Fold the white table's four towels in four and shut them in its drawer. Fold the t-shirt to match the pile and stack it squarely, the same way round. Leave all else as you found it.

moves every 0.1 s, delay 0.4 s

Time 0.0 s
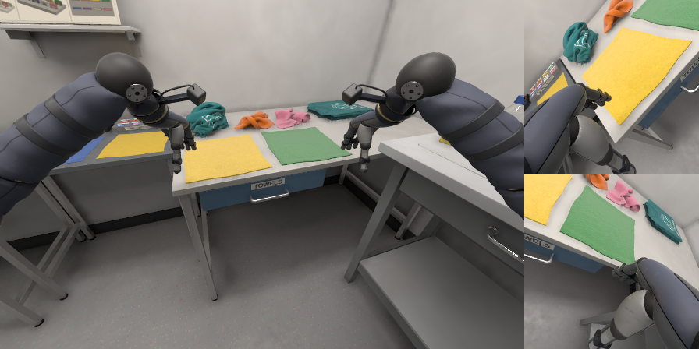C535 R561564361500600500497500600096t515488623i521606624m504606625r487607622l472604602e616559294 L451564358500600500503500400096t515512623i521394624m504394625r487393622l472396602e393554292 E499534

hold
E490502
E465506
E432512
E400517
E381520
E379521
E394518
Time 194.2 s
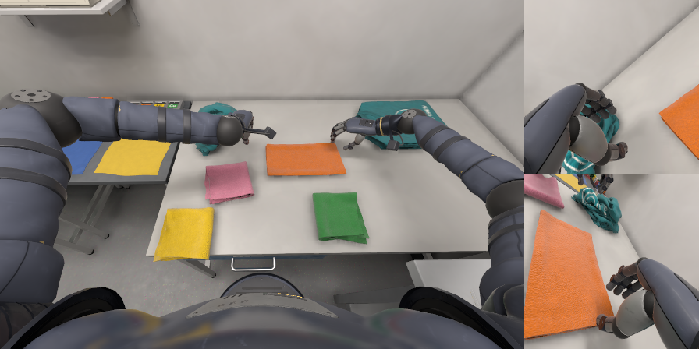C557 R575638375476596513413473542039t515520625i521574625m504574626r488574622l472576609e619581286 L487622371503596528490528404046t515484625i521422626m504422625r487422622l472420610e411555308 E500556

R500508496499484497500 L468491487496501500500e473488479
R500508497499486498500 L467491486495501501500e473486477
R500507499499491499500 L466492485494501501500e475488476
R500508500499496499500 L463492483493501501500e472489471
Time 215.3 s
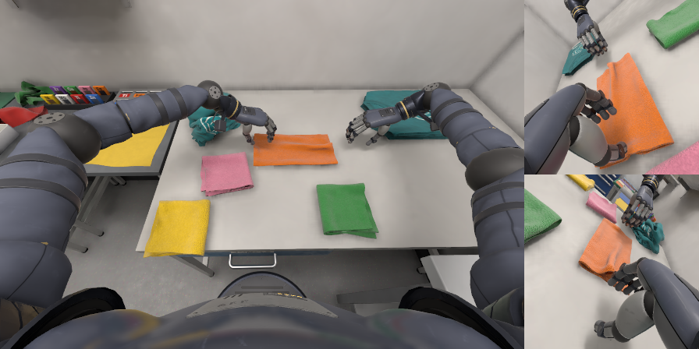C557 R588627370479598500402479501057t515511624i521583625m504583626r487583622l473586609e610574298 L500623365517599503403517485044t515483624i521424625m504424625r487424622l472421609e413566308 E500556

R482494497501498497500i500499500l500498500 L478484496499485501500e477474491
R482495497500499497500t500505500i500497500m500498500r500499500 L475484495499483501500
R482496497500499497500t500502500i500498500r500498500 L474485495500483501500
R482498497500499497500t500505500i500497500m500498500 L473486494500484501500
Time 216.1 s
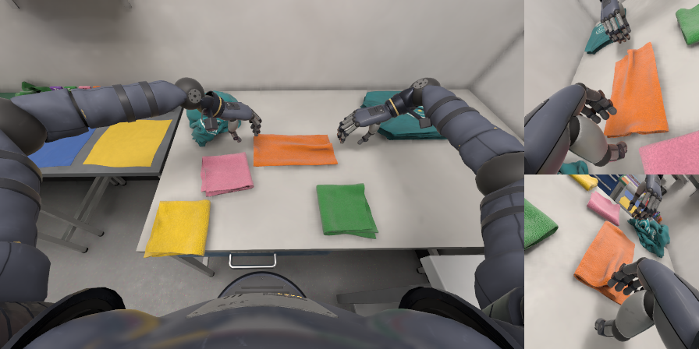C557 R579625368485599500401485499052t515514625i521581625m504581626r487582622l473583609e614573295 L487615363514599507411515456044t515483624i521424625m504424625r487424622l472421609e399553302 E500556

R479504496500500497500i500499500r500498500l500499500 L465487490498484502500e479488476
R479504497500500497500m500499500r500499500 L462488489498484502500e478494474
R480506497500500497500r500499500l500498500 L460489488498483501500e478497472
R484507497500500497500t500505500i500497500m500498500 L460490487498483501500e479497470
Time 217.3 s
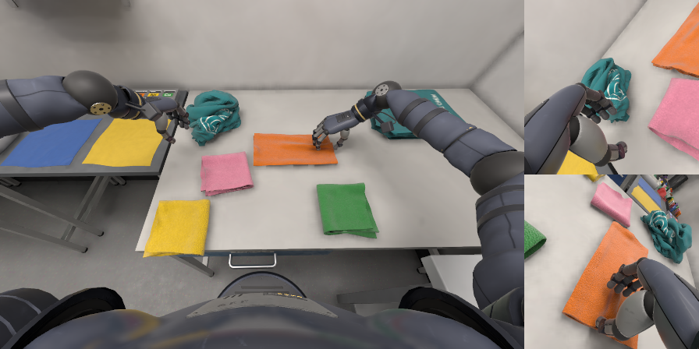C557 R559630365496600499400496498047t515516624i521578625m504578626r487579622l473580609e612574296 L439599349503600505466506406044t515483624i521424625m504424625r487424622l472421609e372540267 E500556

L497500499
hold
Rm500499500
Rt500503500i500497500m500497500r500497500l500497500
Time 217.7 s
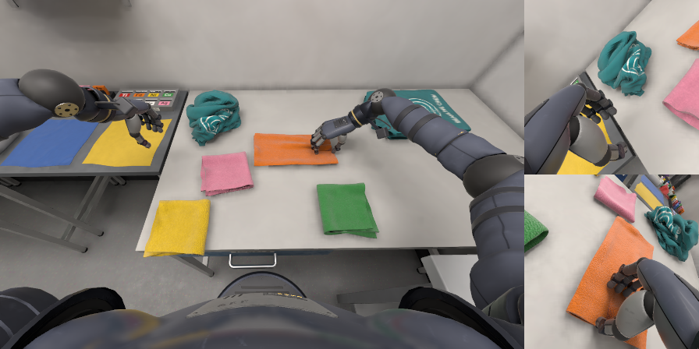C557 R559635365496600500400496498048t515516624i521578625m504578625r487579622l473580609e611576296 L425597343501600501484501401044t515483624i521424625m504424625r487424622l472421609e368543257 E500556

Rt501511498i500494499m500497499r500493500l500494500
R501502500500500500500t502524495i500488498m500493498
Rt503536488i500481495m500489497r500494500l500495500
R501502500500500501500t504536485i499480494m500487497r500496500l500496500
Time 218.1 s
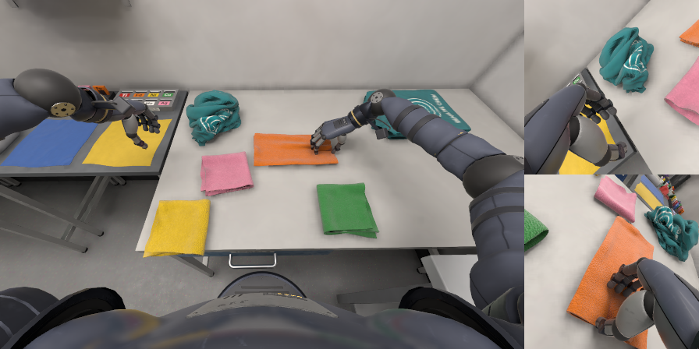C557 R559635365496600500400496498048t515516624i521578625m504578625r487579622l473580609e611577296 L424597342500600500485500401044t515483624i521424625m504424625r487424622l472421609e368543257 E500556

Rt503524490i499484496m500488498r500494500l500494500
R501501500500500501500t501513495i499487497r500494500l500494500
Rt501511496i500488497m501492499r500495500l500494500
R501501499500500501500t501509497i500488497m501492499r500495500l500494500
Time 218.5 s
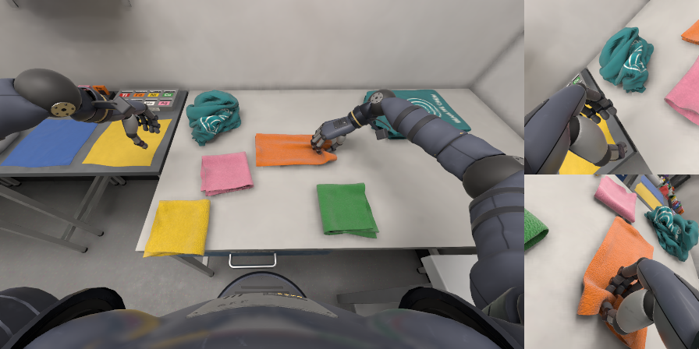C557 R559635365496600500400496498010t517542618i521563623m504571623r487571622l473574609e611577296 L424597342500600500485500401044t515483624i521424625m504424625r487424622l472421609e368543257 E500556

R501501499500500502500t500508497i500489497r500496500
Rt500511495i500487496m500492498r500496500l500497500
R501501500499500501500t501515493i500485495m500491497r500497500l500497500
R501501500499500502500t501519491i500483494m500490497
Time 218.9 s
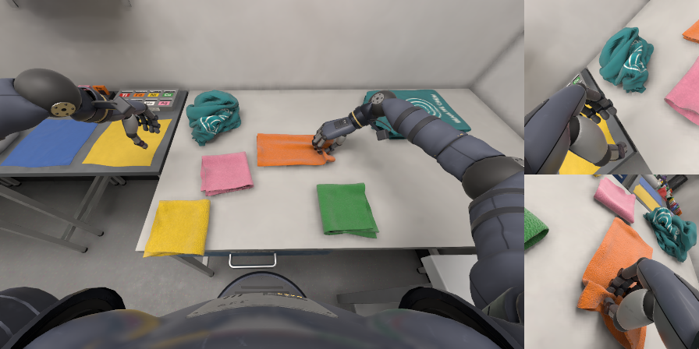C557 R559636365494600500400494498005t517545619i520563624m504566624r487564622l473566609e611577296 L424597342500600500485500401044t515483624i521424625m504424625r487424622l472421609e368543257 E500556

R500501500500500502500t502524487i499480492m501488496
R500501500500500502500t502525486i499479491m501488496r500498500l500499500
R500501500500500502500t502526485i499478491m501487495l500498500
R500501500500500502500i500477491r500498500
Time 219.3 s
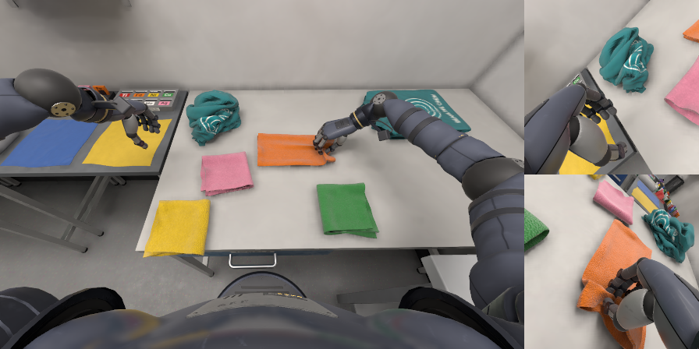C557 R559636365492600499400492498004t518544619i521562624m504564624r487560622l472562609e611578296 L424597342500600500485500401044t515483624i521424625m504424625r487424622l472421609e368543257 E500556

R500501500500500502500m501487495
R501501500500500502500t502527484m501487495r500498500l500499500
Ri494478491m501487496r500498500l500498500
Rm500487495
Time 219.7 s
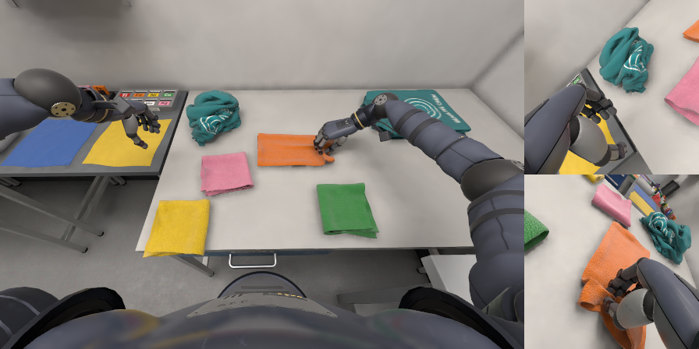C557 R559636365488599499401488498002t518545619i521562625m504563625r487558622l472560609e611578295 L424597342500600500485500401044t515483624i521424625m504424625r487424622l472421609e368543257 E500556

Rt500528483i494477490r500498500
Rt502529483i496475489m500486494r500498500l500498500
hold
hold
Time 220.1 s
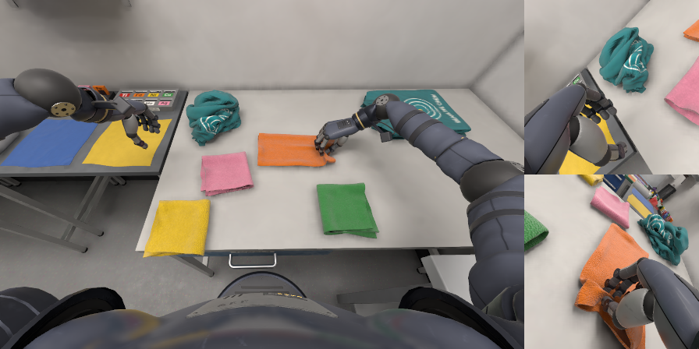C557 R559636365486599499401486498001t520545620i525560625m505562625r487556622l472558609e611579295 L424597342500600500485500401044t515483624i521424625m504424625r487424622l472421609e368543257 E500556

Rr500498499
Rm502487495l500499500
R500501500i495474489
R498496500t501529483
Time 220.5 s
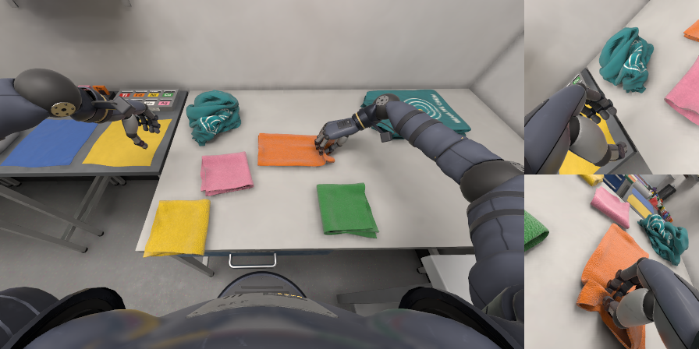C557 R559636365486599499401486498000t519546620i523561626m503560625r487555622l472556609e611579295 L424597342500600500485500401044t515483624i521424625m504424625r487424622l472421609e368543257 E500556

R496490500500500499500t501530482m501487494
R493484500i495473488m501487494r500499500l500499500
R490479500500500499500m501486494
R488477500500500498500r500499500e502487502
R487478500t501531481r500499500e501486504
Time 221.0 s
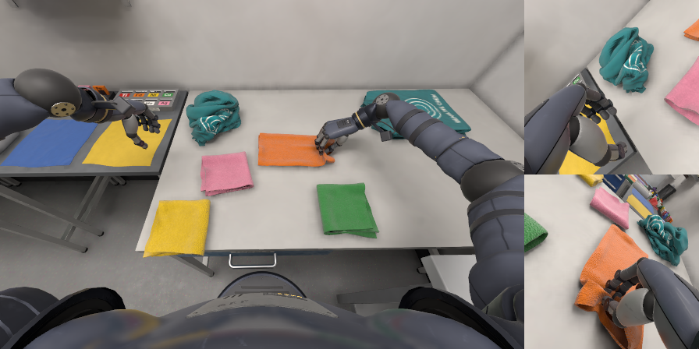C557 R558634364486599499401486498000t520546621i524561626m504559625r487553621l472555609e611579295 L424597342500600500485500401044t515483624i521424625m504424625r487424622l472421609e368543256 E500556

R486479499500500499500l500499500
R485480499i495472487
R484481500500500499500r500499500
R483483500500500498500
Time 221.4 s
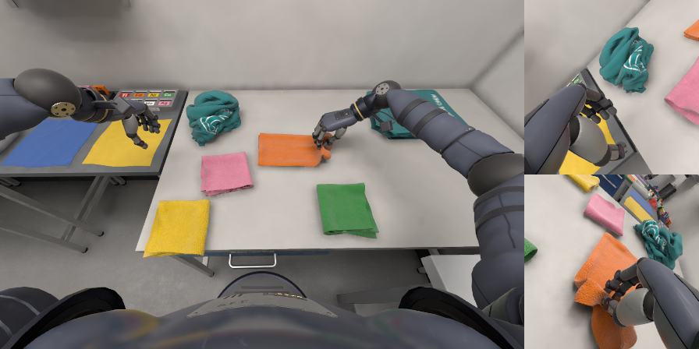C557 R554626364489599500401489498000t520546621i524561627m504559626r487552621l472554609e612575296 L424597342500600500485500401044t515483624i521424625m504424625r487424622l472421609e368543256 E500556

R481485500m501486493
R481487500500500499500
R488491500
hold
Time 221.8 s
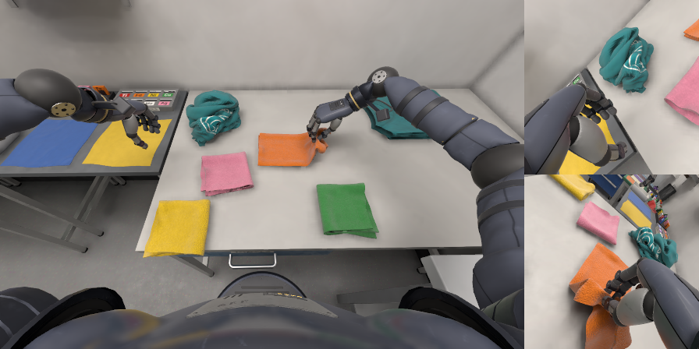C557 R547617364490600500401490498000t519546621i523561627m504559626r487551621l472553609e611571298 L424597342500600500485500401044t515483624i521424625m504424625r487424622l472421609e368543257 E500556

hold
hold
hold
hold
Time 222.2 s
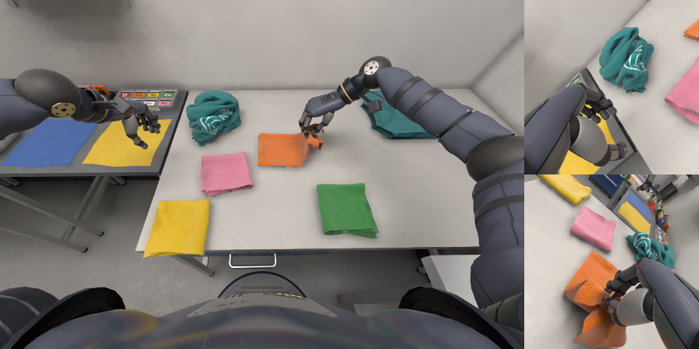C557 R541612364492600500400492498000t519546621i523561627m504559626r487551621l472553609e609569300 L424598342500600500485500401044t515483624i521424625m504424625r487424622l472421609e368543256 E500556

hold
hold
hold
hold
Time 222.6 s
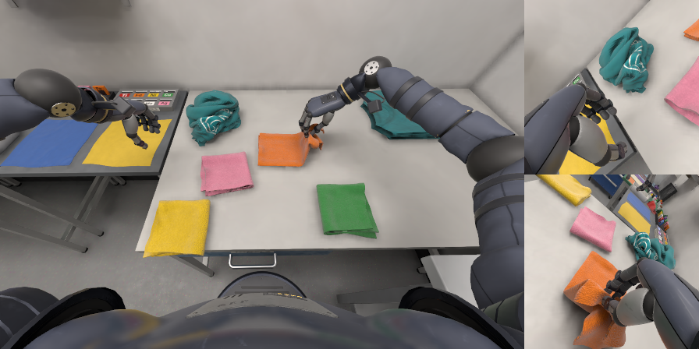C557 R541613364492600500400492498000t519546621i523561627m504559626r487551621l472553609e609569300 L424597342500600500485500401044t515483624i521424625m504424625r487424622l472421609e368543256 E500556

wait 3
R493496500500498499500
R486491500500495498500
R479490500500492497500
R474493500500491496500
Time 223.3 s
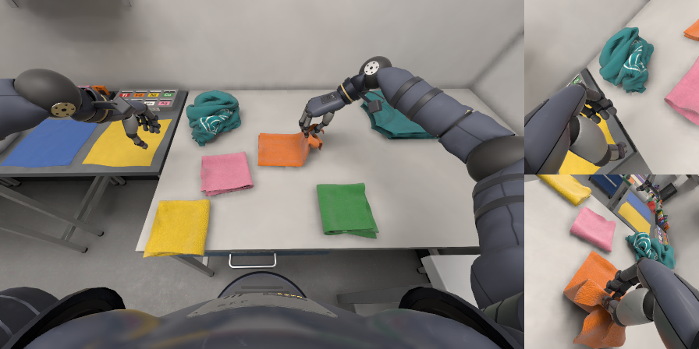C557 R541613364492600500400492498000t519546621i523561627m504559626r487551621l472553609e609569300 L424597342500600500485500401044t515483624i521424625m504424625r487424622l472421609e368543256 E500556

R471499500501491494500
R470506500502491493500e474494516
R471513499502492493500e474497514
R472518499501493493500e473500512
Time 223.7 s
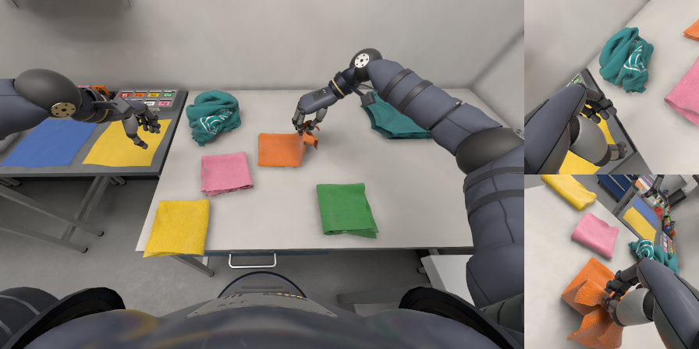C557 R533609364496600499401496487000t520546621i523561627m504559626r487551621l472553609e602567306 L424597342500600500485500401044t515483624i521424625m504424625r487424622l472421609e368543257 E500556

R474522499501496494500
R477524500502499494500
R481525499502502494500
R485523499502504495500
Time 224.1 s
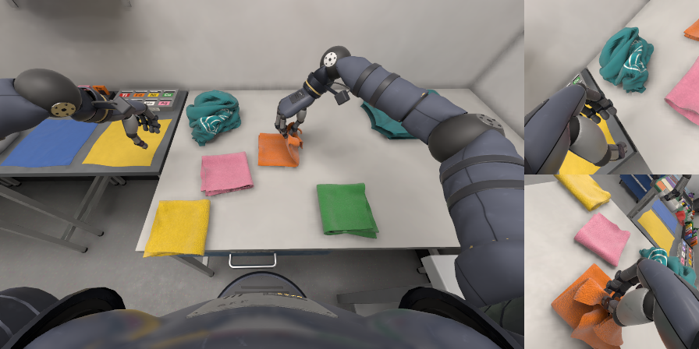C557 R522613364505600501403505477000t520546621i523561627m504558626r487551621l472553609e593566310 L424597342500600500485500401044t515483624i521424625m504424625r487424622l472421609e368543256 E500556

R490519499501504496500
R494512500501504498500
R497506500
hold
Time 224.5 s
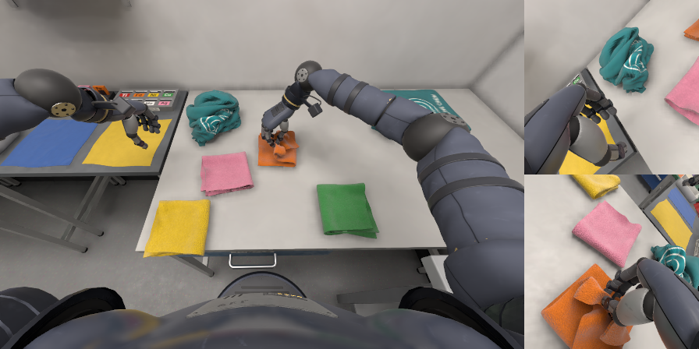C557 R513624363514599503404514476000t520546621i523561627m504558625r487551621l472553609e583568314 L424597342500600500485500401044t515483624i521424625m504424625r487424622l472421609e368543256 E500556

hold
hold
R502500500500501499500t501529483i497473488m500487494
R503500499500502499500t498514494i497483494m500493497r500504500l500504501
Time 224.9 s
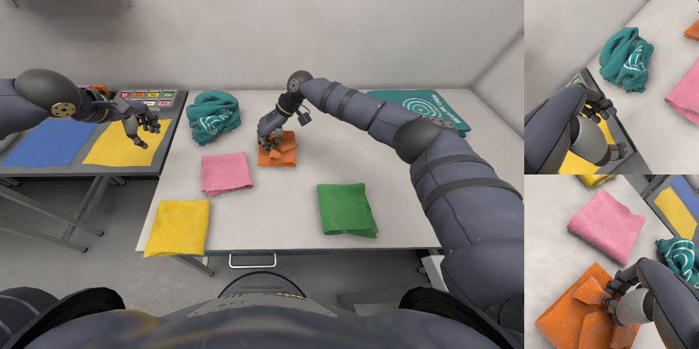C557 R511628363517599504403517481000t520546621i523561627m504558625r487551621l472553609e580570314 L424597342500600500485500401044t515483624i521424625m504424625r487424622l472421609e368543256 E500556

R503499499500503500500t496495501i498494498m500499499r500508500l499507500
R503498499500503500500t496488503i500499499m501502500r500509500l500508500
R502498499500503501500t496481502i500504498m501508499r500509500l500510500
R500497500500503502500t496487502i500502499m501504500r500505500l501505500
R500496500499503502500t498484500i500510499m500511499r500510500l501510500
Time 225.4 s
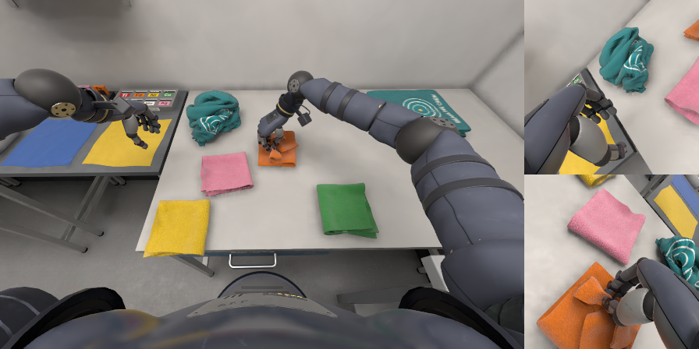C557 R511628363518598503403518482000t519546621i521561627m503558625r487551621l472554609e581570314 L424597342500600500485500401044t515483624i521424625m504424625r487424622l472421609e368543256 E500556

R499494500499503502500t500496500i500504500m500504500r500506500l501505500
R499494500500502502500t501492500i500511500m500510500r500512500l500512500
R499493500500502503500t501499500i500504500m500503500r500505500l500505500
R499492500500502503500t500494500i500507500m500507500r500508500l500508500
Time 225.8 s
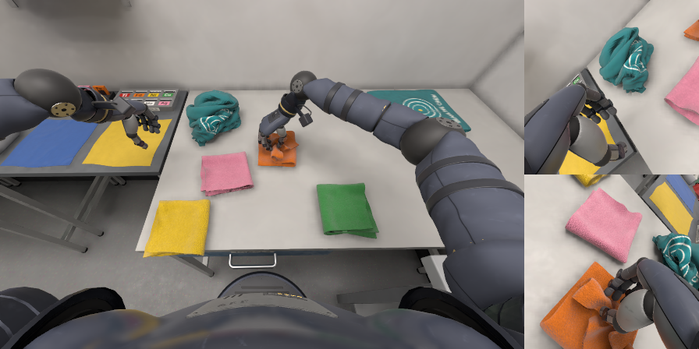C557 R512628363516599503402516487020t515529624i521563625m504564625r487562621l472564609e583570313 L424597342500600500485500401044t515483624i521424625m504424625r487424622l472421609e368543256 E500556

R499492500500502503500t500497500i500503500m500503500r500503500l500503500
R499491500500502503500t500496500i500504500m500504500r500504500l500505500
R500491500499502503500t500497500i500503500m500502500e504494500
R499492500499502502500r500502500e504494499
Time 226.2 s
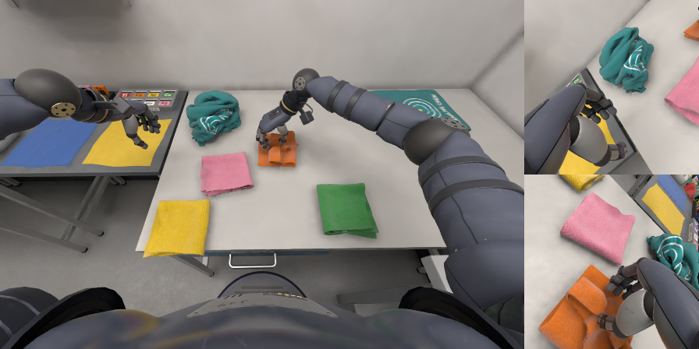C557 R511625363513599501401513490037t515521624i521573625m504573625r487573621l472575609e585570313 L424597342500600500485500401044t515483624i521424625m504424625r487424622l472421609e368543256 E500556

R500494500500501501500
hold
R500499500
hold
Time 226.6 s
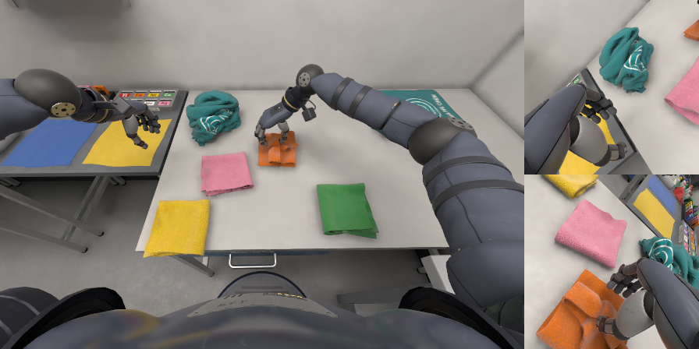C557 R511621363508600500401508493045t515517624i521577625m504577625r487577621l472580609e586569312 L424597342500600500485500401044t515483624i521424625m504424625r487424622l472421609e368543256 E500556

hold
R503488500500502504500
R509477500500504508500t500501500r500499500l500499500
R525478501500506511500i500499500
R540485502500506513500i500501500
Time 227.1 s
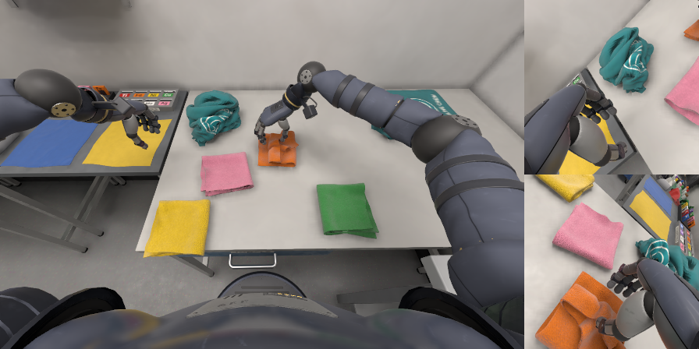C557 R511620363507600500400507494047t515516624i521578625m504577625r487578621l472580609e587568312 L424598342500600500485500401044t515483624i521424625m504424625r487424622l472421609e368543256 E500556

R551492504501506514500t501505500i500498500m500499500r500499500l500499500
R554498505501507514500t500501500m500498500r500499500l500499500e537510473
R552506506501507514500t501506499i500497500l500499500e531512472
R546512506501506515500t500499500r500499500l500499500e522517475
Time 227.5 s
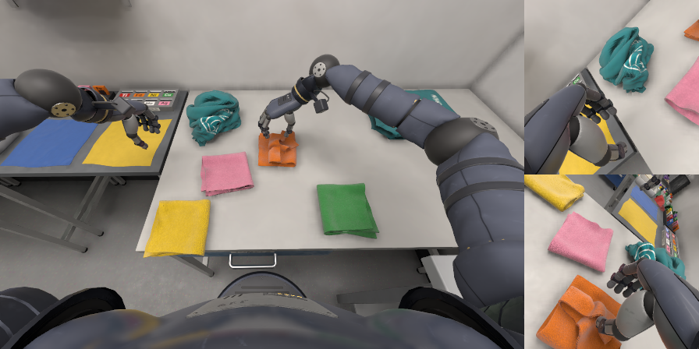C557 R515613363497600500400497500046t515517624i521578625m504577625r487578621l472580609e595568309 L424598342500600500485500401044t515483624i521424625m504424625r487424622l472421609e368543256 E500556

R535515505501505512500e514516481
R523514504501504508500
R511508502500502504500
hold
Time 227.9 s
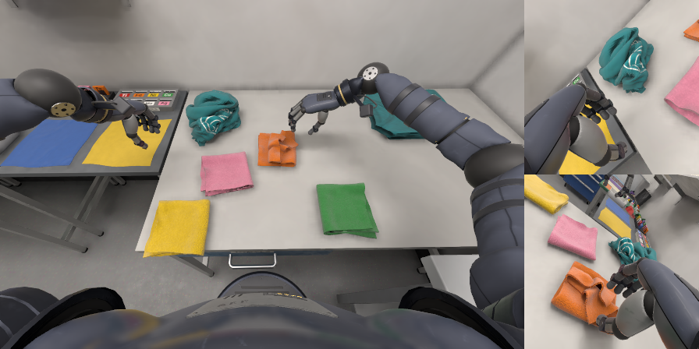C557 R537611366476597503403476509041t515519624i521576625m504576625r487577621l472579609e611573297 L424597342500600500485500401044t515483624i521424625m504424625r487424622l472421609e368543256 E500556

hold
hold
R493500498501501501500t500497500i500503500m500503500r500503500l500503500
R486501496501502503500t500495500i500505500m500505500r500505500l500505500
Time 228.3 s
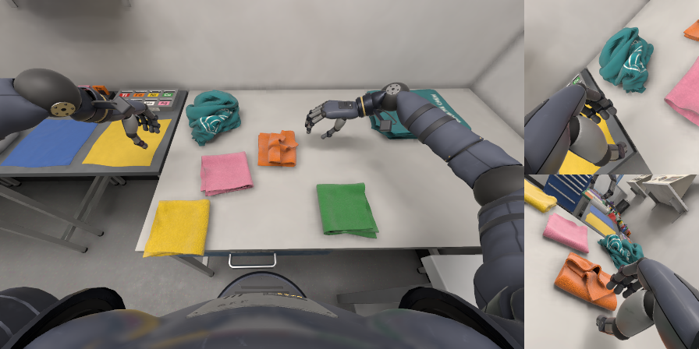C557 R547616368463593506408463515042t515519624i521575625m504575625r487576621l472578609e615578291 L424597342500600500485500401044t515483624i521424625m504424625r487424622l472421609e368543256 E500556

R480502494501503505500t500491500i500509500m500508500r500508500l501506500
R476503493501505506500t500496500i500504500m500503500r500503500l500503500
R474504494501505506500t500490500i500510500m500509500r500509500l501506500
R475505496502505506500t500497500i500503500m500503500r500503500l500504500
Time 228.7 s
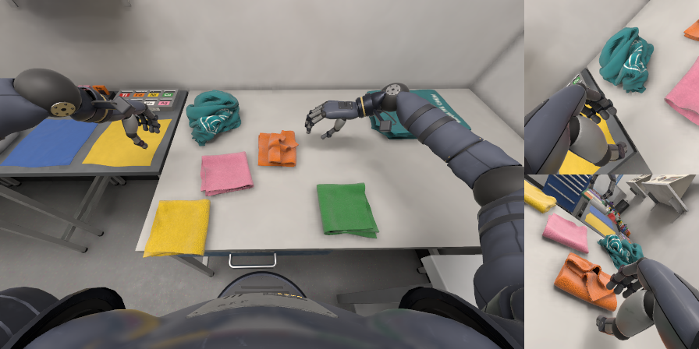C557 R546616368463593506409462515043t515518624i521575625m504576625r487576621l472578609e615579291 L424597342500600500485500401044t515483624i521424625m504424625r487424622l472421609e368543256 E500556

R475506497502505507500t500490500i500510500m500511500r500511500l500510498e498509496
R476508497501505506500t500497500i500502500m500503500r500503500l500503499e496509498
R477511499501503504500t500491500i500509500m500509500r500509500l500508497
R478513501l500505498
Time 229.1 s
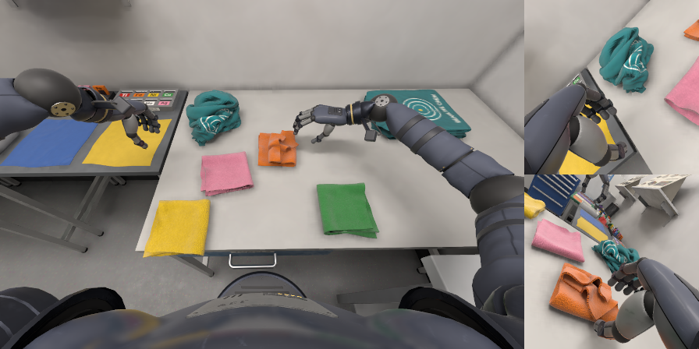C557 R536617365456589510413455520058t515511624i521583625m504583625r487583621l473585610e615583289 L424597342500600500485500401044t515483624i521424625m504424625r487424622l472421609e368543257 E500556

R477510504i500505500
R477506505
R481502506
R487500505
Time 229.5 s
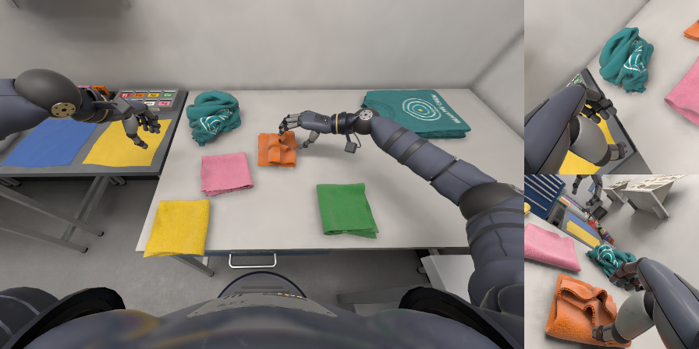C557 R525621364450585514419447525073t515503624i521591625m504591625r487592622l473593608e613588288 L424597342500600500485500401044t515483624i521424625m504424625r487424622l472421609e368543257 E500556

R493499503
hold
hold
hold
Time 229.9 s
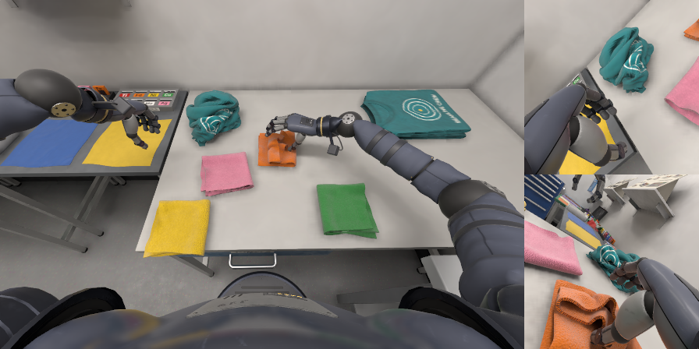C557 R516624366449585515419447524083t515498624i521596625m504596625r487597622l472597606e607591292 L424598342500600500485500401044t515483624i521424625m504424625r487424622l472421609e368543256 E500556

R498500501
R495499503
R493497504
R492496505
R492494505
